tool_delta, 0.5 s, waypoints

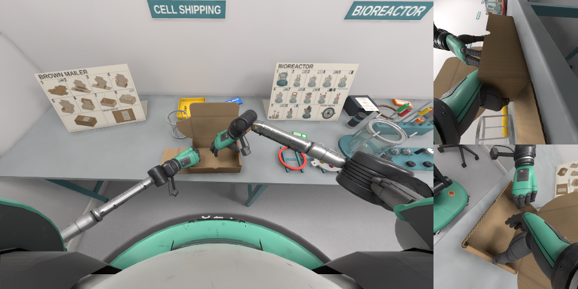R 46 566 345, 25 96 11, -97 25 -2, 87, tips 15 -3 125, 21 100 126, 3 99 125, -12 100 122, -27 97 106. L -110 612 369, 1 61 79, -96 23 -16, 0, tips 6 -35 124, 17 -49 125, 7 -45 62, -10 -43 56, -22 -41 51. Base. Head 0 54. Camera 639, 0 82 57, 100 0 0

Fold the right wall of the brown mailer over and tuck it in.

R502502507495501500484t507521501i500500500m500500500r500500500l499503498 L491507479511518510521t509516500i497481501m500502507r500501505l500502504 B500500500
